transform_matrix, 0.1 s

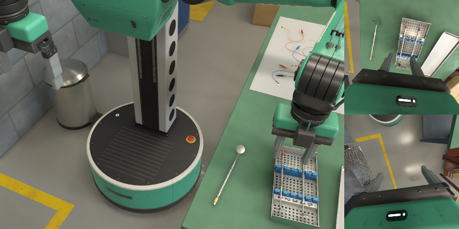R 598 115 284, 0 0 -100, 0 100 0, 110. L 440 613 111, 0 0 -100, -14 99 0, 50. Camera 952 558 674, -65 -28 -70, -40 92 0
right matrix: -1.000 0.000 -0.002 0.598 0.000 1.000 -0.002 0.115 0.002 -0.002 -1.000 0.284; gripper: 0.110
left matrix: -0.990 -0.142 0.002 0.440 -0.142 0.990 0.002 0.613 -0.002 0.002 -1.000 0.111; gripper: 0.050

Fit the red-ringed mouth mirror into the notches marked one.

right matrix: -1.000 0.000 -0.001 0.598 0.000 1.000 -0.001 0.115 0.001 -0.001 -1.000 0.284
left matrix: -0.990 -0.141 0.001 0.441 -0.141 0.990 0.002 0.612 -0.001 0.002 -1.000 0.133
